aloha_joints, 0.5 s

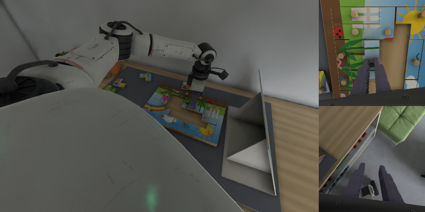R joints 103 63 -74 132 -81 109 98, 360 -271 305, 22 -12 -97, -49 -87 0, 34. L joints 80 52 -96 75 -92 75 -29, 529 375 53, 1 0 -100, -79 -61 0, 12. Torso joints 380. Base. Head 55 47. Camera 116 65 569, 39 56 -73, 82 -57 0
[1.401, 0.906, -1.671, 1.303, -1.610, 1.311, -0.502, 0.09, 1.790, 1.097, -1.285, 2.299, -1.422, 1.895, 1.712, 0.27, 0.380, 0.000, 0.000, 0.000, 0.961, 0.819]

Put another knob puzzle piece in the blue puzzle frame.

[1.390, 0.892, -1.674, 1.283, -1.613, 1.306, -0.507, 0.00, 1.790, 1.098, -1.285, 2.300, -1.422, 1.895, 1.712, 0.27, 0.380, 0.000, 0.000, 0.000, 0.961, 0.819]
